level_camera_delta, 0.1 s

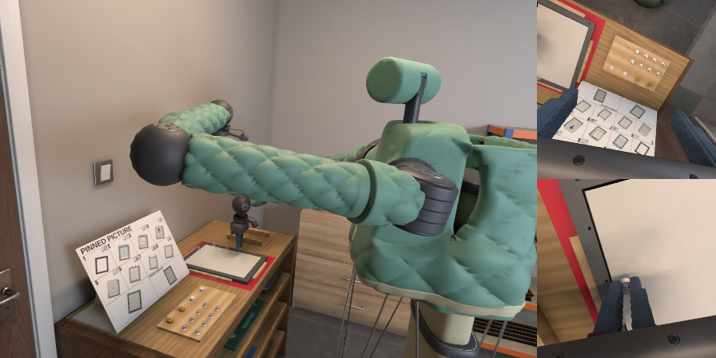R -94 719 1492, 0 100 0, -34 0 -94, 10. L -155 283 1115, 0 100 0, -15 0 -99, 110. Base. Camera 794, 2 25 97, 100 -6 0

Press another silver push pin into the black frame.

R505500524500500500490 L500500500500500500500 B500500500
